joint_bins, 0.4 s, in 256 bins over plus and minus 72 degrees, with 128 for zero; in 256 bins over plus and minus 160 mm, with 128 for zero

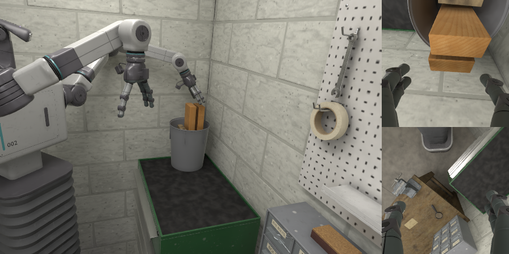R joints 112 -6 -70 60 101 -115 -18, 513 101 528, 0 0 -100, 0 100 0, 126, tips 0 -75 146, 12 74 147, -12 74 147. L joints 5 135 -35 81 -45 48 105, 442 748 423, 38 32 -87, -70 72 -4, 114, tips 0 66 146, 12 -65 147, -12 -65 147. Torso joints 454. Camera 1034 -571 772, -40 85 -34, 89 45 6

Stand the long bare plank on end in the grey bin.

128 128 128 128 128 128 128 255 128 128 128 128 128 128 128 128 128 127 126 152 136 107 140 156 232 128 128 128 128 128 128 128 128 128 128
